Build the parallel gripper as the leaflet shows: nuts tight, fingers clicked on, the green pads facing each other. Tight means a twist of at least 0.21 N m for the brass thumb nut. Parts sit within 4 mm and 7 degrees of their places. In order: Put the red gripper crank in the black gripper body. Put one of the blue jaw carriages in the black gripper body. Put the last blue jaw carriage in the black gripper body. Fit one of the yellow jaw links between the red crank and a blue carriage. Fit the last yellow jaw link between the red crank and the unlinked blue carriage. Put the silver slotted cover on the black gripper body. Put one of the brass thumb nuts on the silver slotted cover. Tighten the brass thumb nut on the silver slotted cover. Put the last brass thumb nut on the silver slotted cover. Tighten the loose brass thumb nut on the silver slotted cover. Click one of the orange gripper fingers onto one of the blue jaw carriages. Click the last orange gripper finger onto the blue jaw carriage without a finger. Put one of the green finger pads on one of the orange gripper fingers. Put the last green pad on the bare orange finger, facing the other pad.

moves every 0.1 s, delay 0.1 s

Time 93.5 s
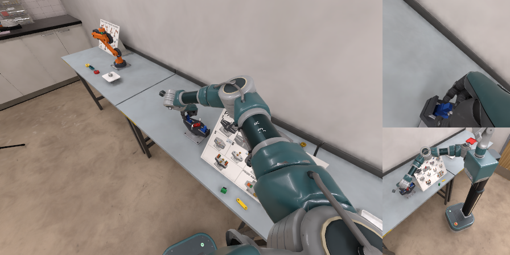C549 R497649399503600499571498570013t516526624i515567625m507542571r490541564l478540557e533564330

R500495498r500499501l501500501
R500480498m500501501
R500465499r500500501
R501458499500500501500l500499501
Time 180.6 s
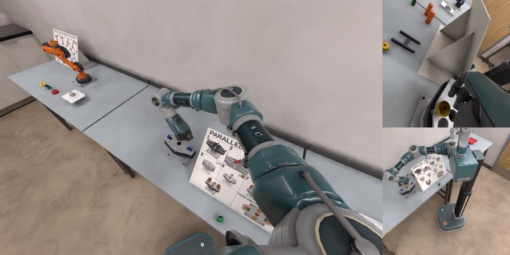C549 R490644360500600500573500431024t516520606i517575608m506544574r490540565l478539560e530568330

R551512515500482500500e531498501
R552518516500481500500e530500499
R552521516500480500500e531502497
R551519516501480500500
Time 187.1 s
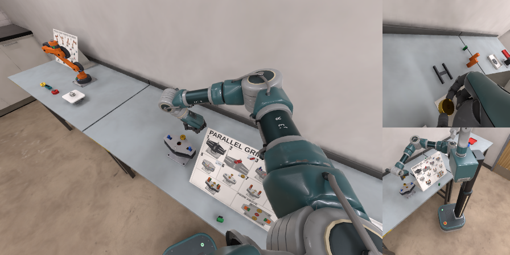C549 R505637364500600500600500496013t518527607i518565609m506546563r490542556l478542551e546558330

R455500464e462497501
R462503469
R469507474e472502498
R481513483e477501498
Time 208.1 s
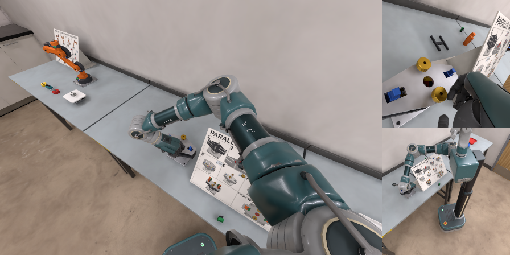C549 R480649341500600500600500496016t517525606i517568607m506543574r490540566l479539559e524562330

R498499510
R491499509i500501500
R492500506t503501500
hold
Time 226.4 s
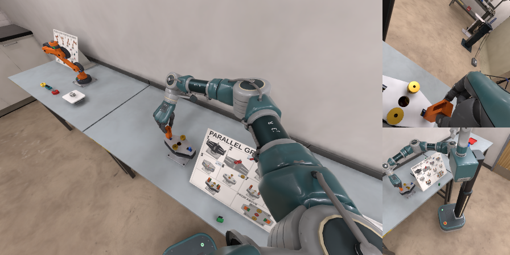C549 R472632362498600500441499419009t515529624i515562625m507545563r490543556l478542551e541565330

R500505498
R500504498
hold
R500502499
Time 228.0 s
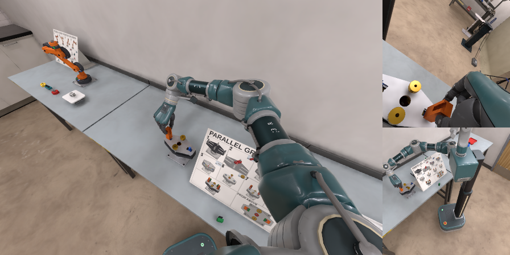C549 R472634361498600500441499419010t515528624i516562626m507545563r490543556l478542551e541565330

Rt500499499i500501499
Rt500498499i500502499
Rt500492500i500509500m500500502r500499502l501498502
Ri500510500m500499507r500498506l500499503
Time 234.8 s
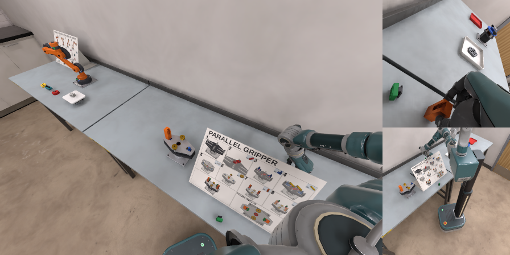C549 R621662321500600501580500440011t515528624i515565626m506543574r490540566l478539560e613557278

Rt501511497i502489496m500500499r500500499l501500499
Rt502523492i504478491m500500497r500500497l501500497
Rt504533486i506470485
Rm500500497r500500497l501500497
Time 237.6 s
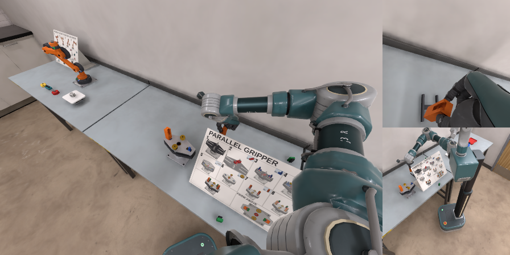C549 R539630359501600500589499545008t515530624i515562625m506545563r490542556l478541551e586557314

R437487511500481501500e462494522
R438485500500484500500e461493520
R441483488501487500500e463493517
R452487472501488500500e473496511
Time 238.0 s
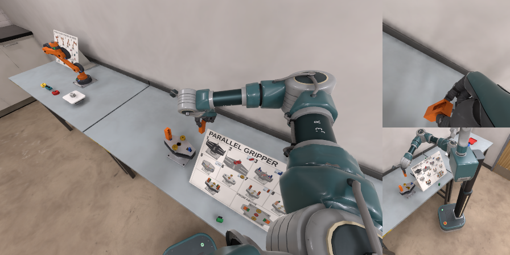C549 R511625364501600500572500569008t515530624i515562625m506545563r490542556l478541551e570555323

R466491461500488501500
R483499457500489501500
R495506461500490500500
R501513472500493500500
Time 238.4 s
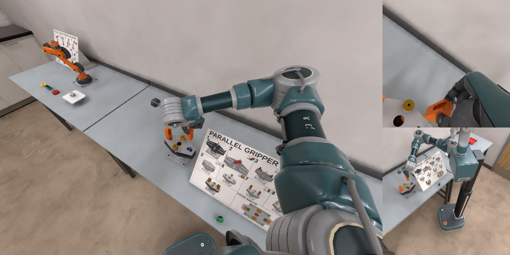C549 R499622350500600501560499580008t515530624i515562625m506545563r490542556l478541551e563554327

R501515484499496500500
R500511493
R499504497
hold
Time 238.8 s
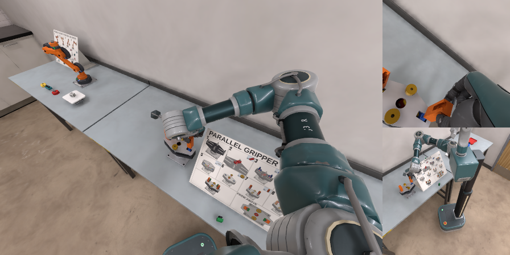C549 R499627345500600500556500583008t515530624i515562625m506545563r490542556l478541551e563557326

hold
hold
R499501498500501500500
R498504498500502500500
R497505498500502500500
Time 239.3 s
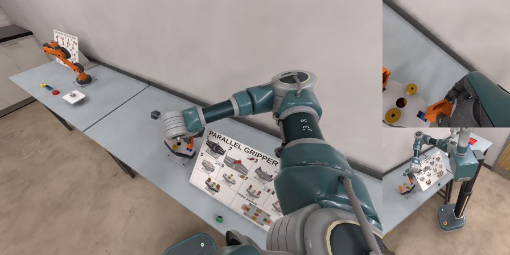C549 R499628344500600500556500583008t515530624i515562625m506545563r490542556l478541551e563557326

R497505498500502500500
R499505498
R500505499
R500505499
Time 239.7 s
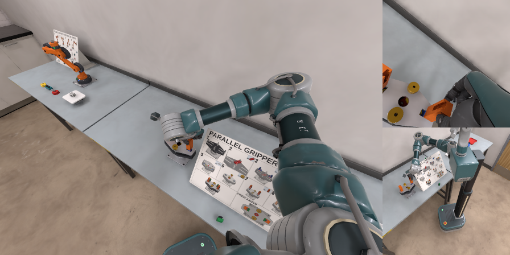C549 R498630344500600500558500581008t515530624i515562625m506545563r490542556l478541551e561559327

R499505499
R499505498
R499505498
R499505498
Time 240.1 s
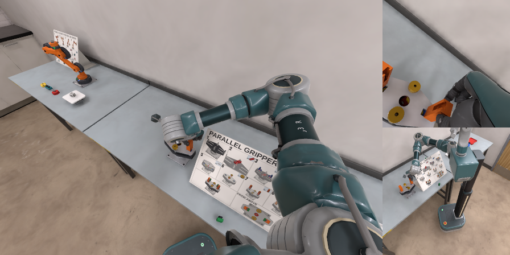C549 R498633344500600500558500581008t515530624i515562625m506545563r490542556l478541551e561560327

R499505499
R500505499
R500504498
hold
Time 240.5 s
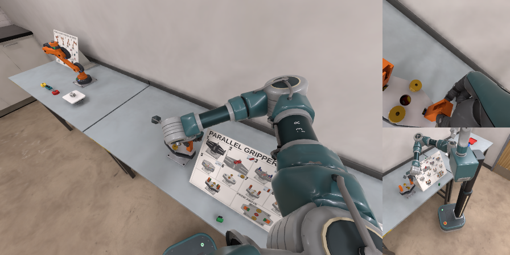C549 R498634344500600500558500581008t515530624i515562625m506545563r490542556l478541551e561561327

hold
R500499499
R500496499
hold
R499496499
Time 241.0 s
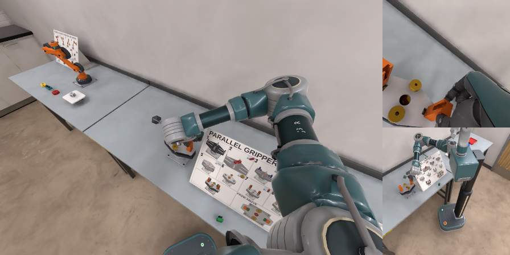C549 R498634344500600500558500581008t515530624i515562625m506545563r490542556l478541551e561561327

R499497499
hold
R500499498
hold
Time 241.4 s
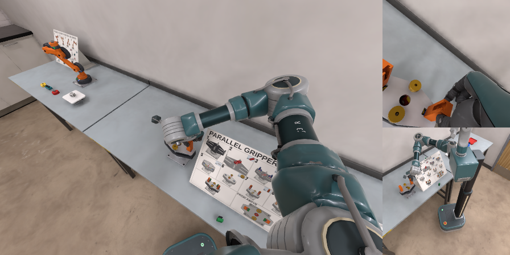C549 R498634344500600500558500581008t515530624i515562625m506545563r490542556l478541551e561560327

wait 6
Rt504530488i506471487r499501499
R499499499t502515495i503485495r500501500
Rt500499500i500500501r500499500
Ri500501500r500499500
Rt500499500i500501500
Rt500499499i500502499
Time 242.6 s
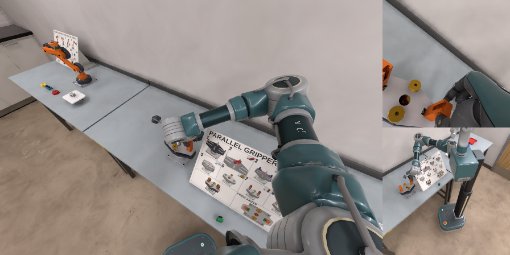C549 R498634344500600500558500581012t515527624i515564626m506545563r490542556l478541551e561561327

Rt500498500i500503500
Rt500491500i500509500m500500502r500499504l500499501
Rt500492500m500499506l501498505
Rt500495500m500500506r500499507l500499504
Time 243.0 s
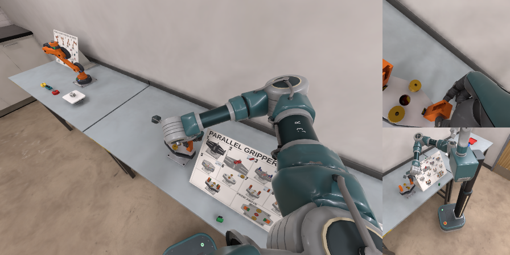C549 R498634344500600500558500581018t515524624i515569625m506545563r490541557l478541551e561561327

Rm500500506l500500504
Rm500500506r500500504l500499504
Rr500500502l501499504
Rr500500502
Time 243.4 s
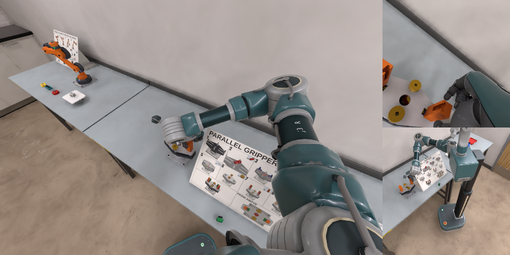C549 R498634344500600500558500581025t515519624i515574625m506544571r490540564l478540556e561560327

R500498499
R500490499
R499477499
R501465507
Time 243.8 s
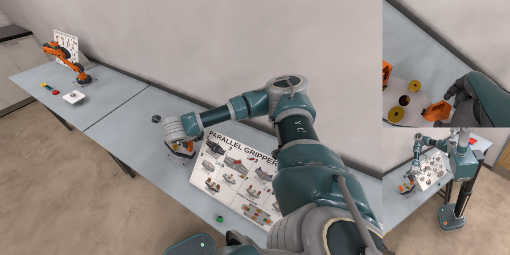C549 R499633344500600500558500581025t515519624i515574625m506544574r490540566l479539559e561560327

R504458519501499500500
R514465532500502500500
R527480539500507500500
R541498535500513500500
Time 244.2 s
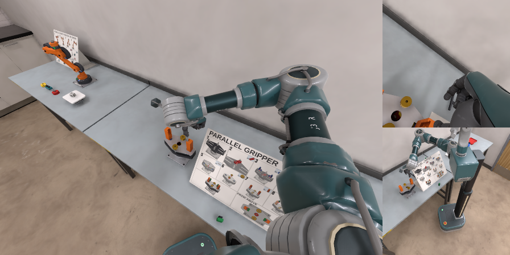C549 R500619350500600501558500581025t515519624i515574625m506544574r490540566l479539559e566552325

R551510525501517499500
R556516512501519499500
R559517503501518500500
R559517496500516500500
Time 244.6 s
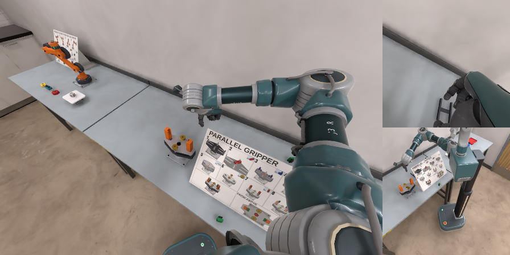C549 R521620362500600500575500566025t515519624i515574625m506544574r490540566l479539559e577553320

R560517492500514500500
R559516490500513500500
R559516488500512499500
R558515487500512499500
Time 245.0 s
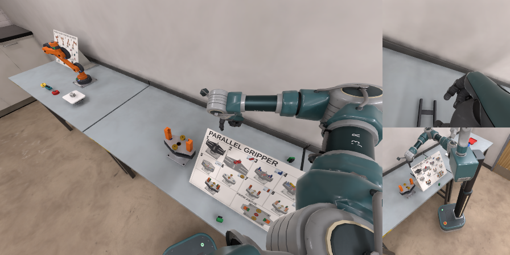C549 R545627360500600500587500549025t515519624i515574625m506544574r490540566l479539559e592556309

R558516487500512500500
R558515487501512500500
R559516487500512499500
R559515487500512499500
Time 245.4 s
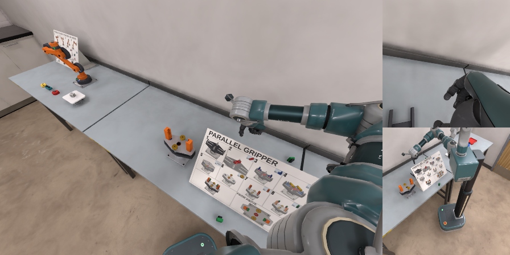C549 R569634355500600500594500534025t515519624i515574625m506544574r490540566l479539559e604557295

R559515487500512500500
R559515487501512500500
R559515487501512500500
R558516487500511500500
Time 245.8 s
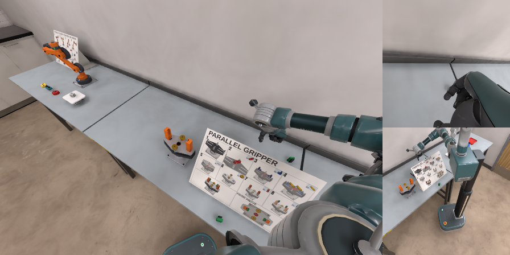C549 R594641349500600500598500517025t515519624i515574625m506544574r490540566l479539559e611557283

R558516487500511500500
R555517487500511499500
R551517488500511499500
R543518490500509500500
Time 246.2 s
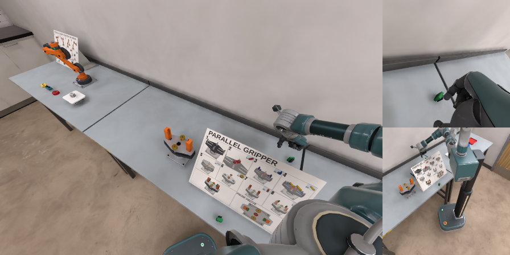C549 R615647345500600500600500504025t515519624i515574625m506544574r490540566l479539559e613556276

R535519492501507500500
R522520494501504499500
R511519496500502499500
R503514498
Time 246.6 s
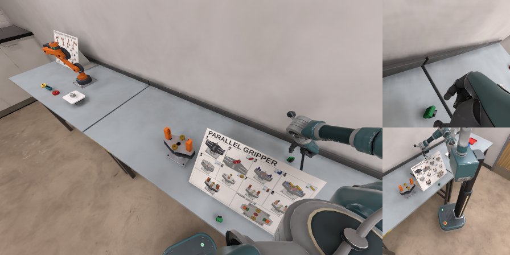C549 R632656341500600501600500491025t515519624i515574625m506544574r490540566l479539559e613556277

R500506499500501500500
hold
hold
R499499499
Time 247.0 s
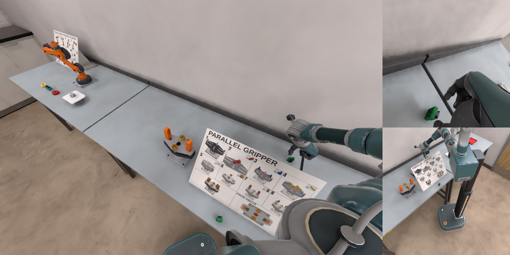C549 R633660340500600500600500490025t515519624i515574625m506544574r490540566l479539559e612557279

hold
hold
R498500499
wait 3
R500507499500501500500
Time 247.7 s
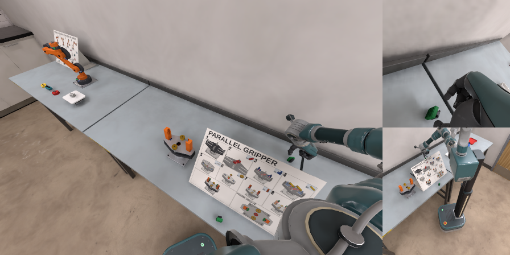C549 R633660341500600500600500490025t515519624i515574625m506544574r490540566l479539559e612558280

R500514499
R499518499500501500500
R499517498500501500500
R499514498
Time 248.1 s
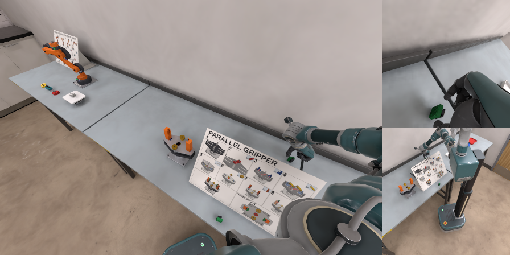C549 R633666341500600500599500489025t515519624i515574625m506544574r490540566l479539559e610559283

R500510498
R500505498
hold
hold
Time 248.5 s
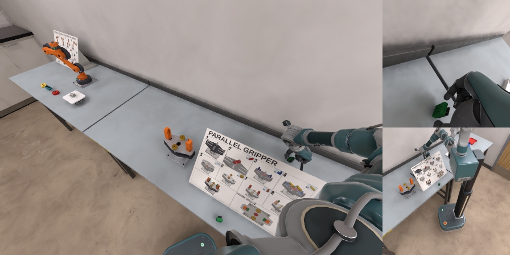C549 R633670341500600500599500489025t515519624i515574625m506544574r490540566l479539559e609561286

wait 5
Rt500504500i499495500
hold
Rt500504500i500495500
Rt500503501i500495500
Rt500503500i500495500
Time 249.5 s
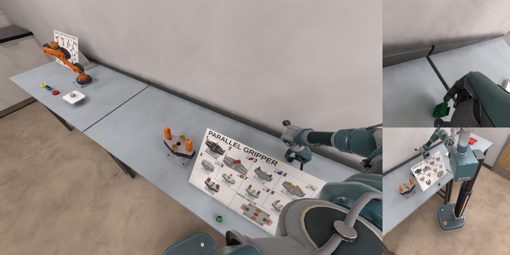C549 R633669341500600500599500489020t515522624i515570625m506544574r490540566l479539559e609561286

Rt500504500i500495500
Rt500505500i501494500
Ri501494500
Rt500501500i500498500
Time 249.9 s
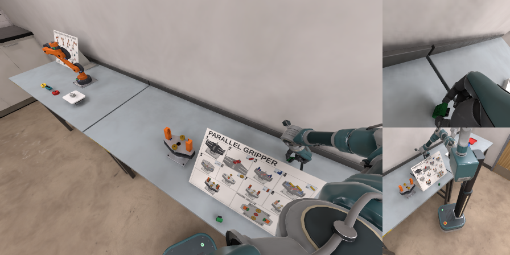C549 R633669341500600500599500489012t515527624i515564626m506544574r490540566l479539559e609561286

Rt501507498i501492497m500500499r500500499l500500499
R499499499t501513496i502486495m500500497r500500497l500500497
Rt502517495i503483494l501500497
Rt501517495i502485494m500500497r500500497
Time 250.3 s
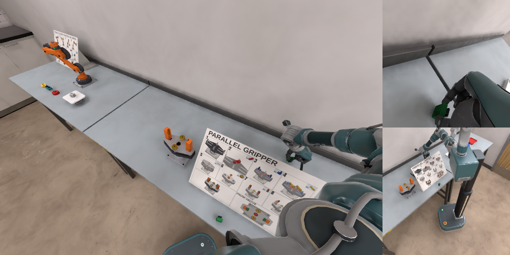C549 R633669341500600500599500489010t515527624i516562625m506544573r490540565l479539558e609561286

Rt501517495i502483494m500500497r500500497l501501498
Rm500500497l501500498
Rm500500497r500500497l500500498
Rm500500497l500500498
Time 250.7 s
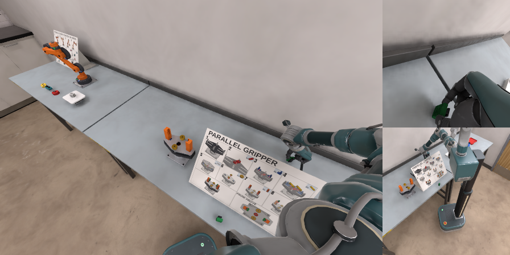C549 R633669341500600500599500489010t515528624i515561625m507544569r490540561l479539555e609561286

R499491499m500500497r500501497l500500498
R499478499
R491465501500499500500m500500497l500501499
R476459504500496500500r499501498l500501499
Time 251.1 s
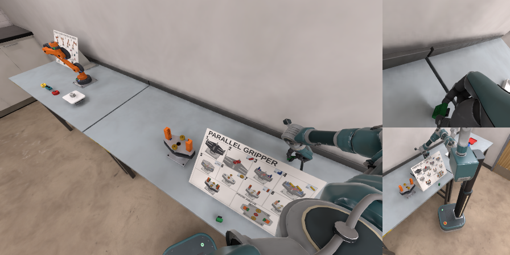C549 R633666341500600500599500489010t515528624i515561625m507544565r490541558l479539553e610560283

R460460508500494500500
R450466511500492500500
R444473513500491500500m500501499r500502499l500501499
R441478513500490500500
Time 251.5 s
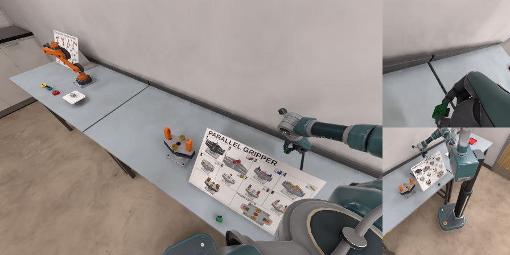C549 R620651344500600500600500496010t515528624i515561625m507544563r490542556l479540552e613556279

R440480513500490500500
R440481513500490500500
R440481513500491500500
R440481513500491500500
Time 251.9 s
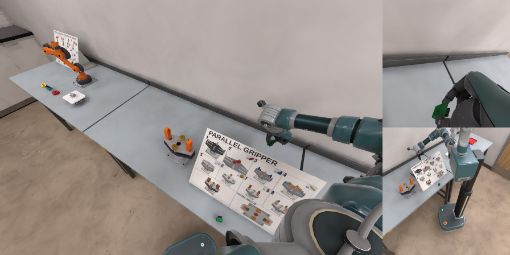C549 R599643350500600500600500508010t515528624i515561625m507545562r490543556l478541551e610558285

R440481513500491500500e481500531
R441482512500490500500e478500531
R441481512500490500500e476500531
R441482511499490500500
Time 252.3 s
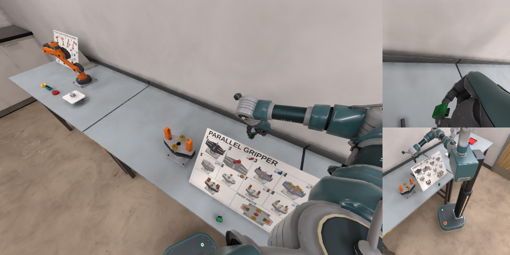C549 R572634357501600501597499523010t515528624i515561625m507545562r490543556l478541551e602558297

R441481513500491500500
R441481513500491501500
R441482512500490501500
R440481509500489500500
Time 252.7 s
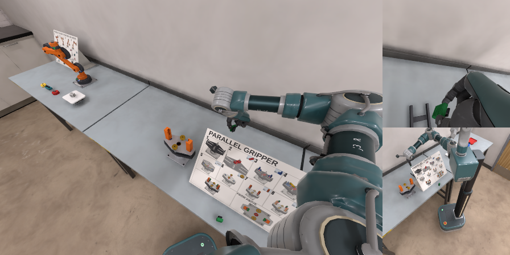C549 R548627363500600500594500535010t515528624i515561625m507545562r490543556l478541551e590559310

R440482505500487500500
R439482501501485500500
R441484492501482500500
R443486480500478500500e472492514
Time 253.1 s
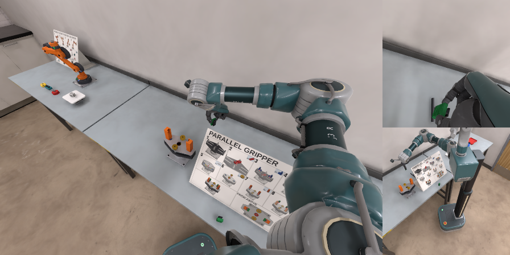C549 R524620366500600500586500551010t515528624i515561625m507545562r490543556l478541551e576558320

R450488470500476501500
R457491464500477501500
R466496464500482500500
R475502467500490500500e483496506
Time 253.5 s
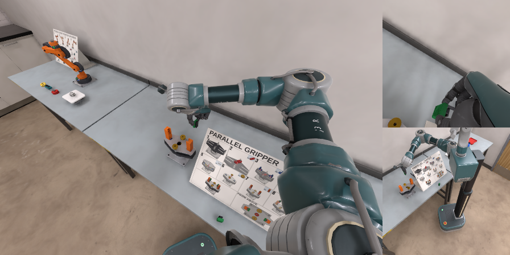C549 R503615357500600500565500576010t515528624i515561625m507545562r490543556l478541551e567555325

R484509475e486495505
R492515485e490499503
R498515493
R500508498
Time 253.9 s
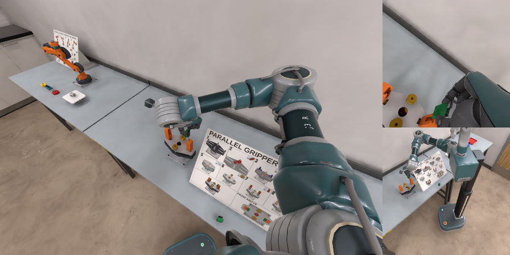C549 R496618347500600501558499581010t515528624i515561625m507545562r490543556l478541551e561554327

hold
hold
hold
R499501498
R498503498499501499500
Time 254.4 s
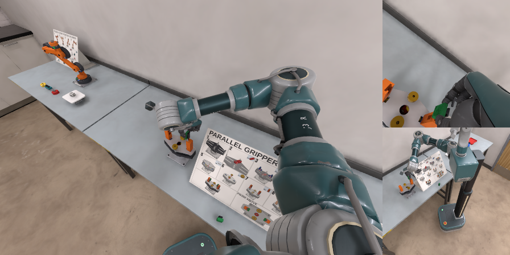C549 R496620347500600500559500581010t515528624i515561625m507545562r490543556l478541551e560555327

R498505497499502499500
R497504498
R499503498500501500500
R499502498
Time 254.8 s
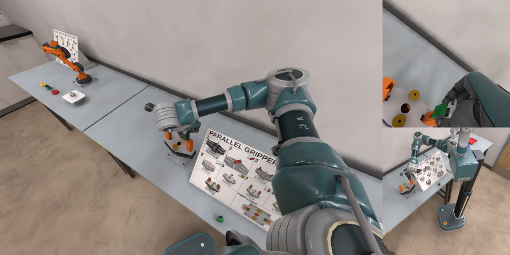C549 R495622347501600499560500580010t515528624i515561625m507545562r490543556l478541551e559556328

R500502498
hold
R500501499
hold
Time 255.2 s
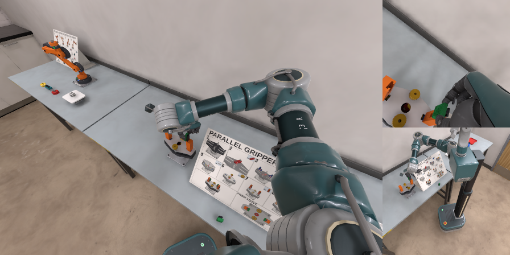C549 R495623346501600499560500580010t515528624i515561625m507545562r490543556l478541551e559556328

hold
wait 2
R499502499
R499504499
R499505498t503517495l500501500
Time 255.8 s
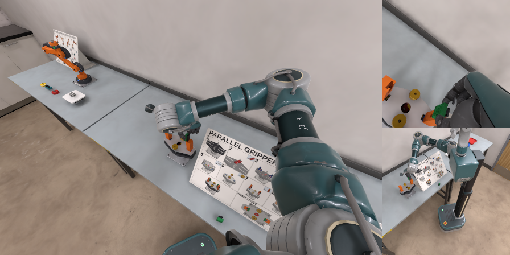C549 R495624347501600499560500580010t515528624i515561625m507545562r490543556l478541551e559557328

R499505498
R500506498
R500506498
R500505498
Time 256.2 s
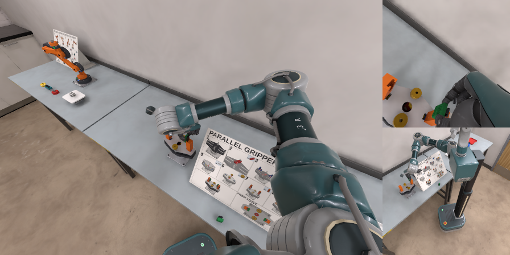C549 R495626346501600499560500580010t516528624i515561625m507545562r490543556l478542551e558558328

R499505499
R499505499t501517495
R500505498
R500505498
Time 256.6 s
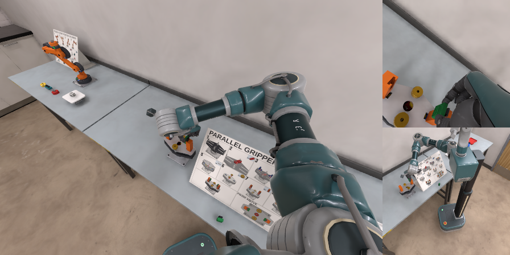C549 R495628346501600499560500580010t516528624i515561625m507545562r490543556l478542551e558559328

R500505498
R499505499
R499505498
R499506498
